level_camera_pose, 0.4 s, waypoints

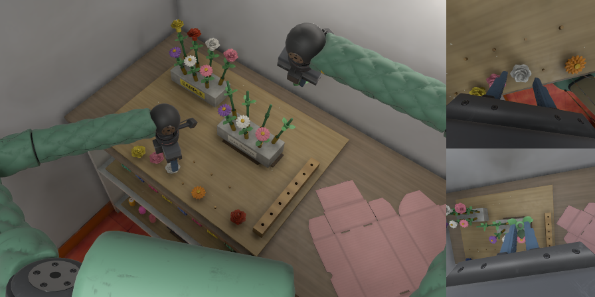R 204 845 800, 10 93 35, 85 11 -52, 16. L -163 1142 733, 0 100 0, 36 0 -93, 54. Base. Camera 2017, 0 83 56, 100 0 0
R551711450510593535585511448016 L459786433500600500536500407054 B500500500

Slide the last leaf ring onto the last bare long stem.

R539740460512593534577512438016 L459785433
